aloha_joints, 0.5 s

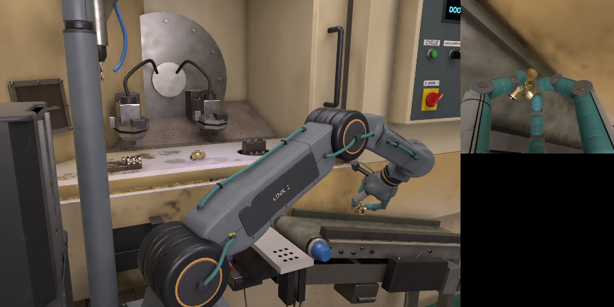R joints -10 56 57 29 75 -41, 715 287 852, 6 70 -71, 99 7 15, 22, tips 0 -24 147, 8 5 141, -20 12 146. Torso joints 374. Camera -68 -499 1238, 38 90 -22, 92 -39 0
[-0.171, 0.985, 1.001, 0.504, 1.302, -0.720, 0.16, 0.000, -0.024, 0.147, 0.008, 0.005, 0.141, -0.020, 0.012, 0.146, 0.374]

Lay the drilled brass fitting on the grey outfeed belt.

[-0.177, 0.867, 1.341, 0.609, 1.272, -1.005, 0.09, 0.000, -0.017, 0.144, 0.014, 0.008, 0.143, -0.016, 0.004, 0.144, 0.374]
